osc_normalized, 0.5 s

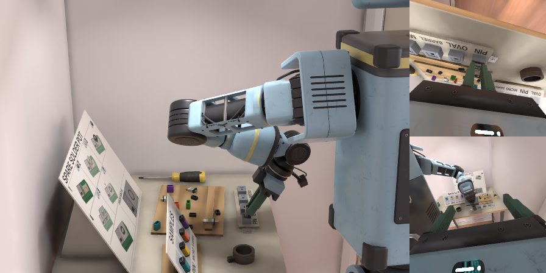R 278 -126 351, 20 97 -10, 98 -19 7, 110. L 282 300 47, 7 50 -86, -99 14 0, 14. Base. Camera -1276 701 955, 90 -16 -40, -17 -99 1

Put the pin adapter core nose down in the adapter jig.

[0.000, 0.000, 0.000, 0.000, 0.000, 0.000, -1.00, 0.000, 0.000, -0.005, -0.005, -0.003, 0.001, 0.51, 0.000, 0.000, 0.000]
